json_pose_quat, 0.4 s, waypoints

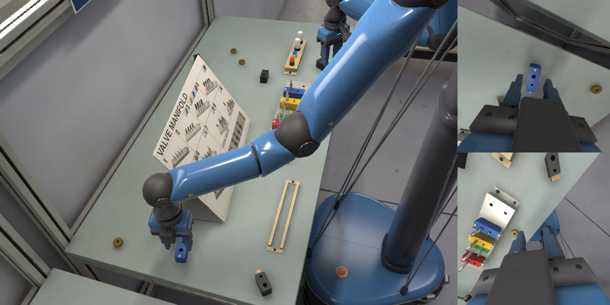R 263 -241 140, 0 0 -100, -69 -72 0, 38. L 511 522 63, 0 0 -100, 98 20 0, 45. Base. Camera 147 945 953, 28 -62 -73, -94 -33 -9
{"right": {"position": [0.263, -0.241, 0.140], "rotation": [0.000, -0.928, 0.372, -0.001], "gripper": 0.038}, "left": {"position": [0.511, 0.522, 0.063], "rotation": [0.002, 0.633, 0.774, 0.001], "gripper": 0.045}, "base": [0.000, 0.000, 0.000]}

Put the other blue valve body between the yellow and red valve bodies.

{"right": {"position": [0.264, -0.241, 0.140]}, "left": {"position": [0.512, 0.521, 0.018]}, "base": [0.000, 0.000, -0.001]}
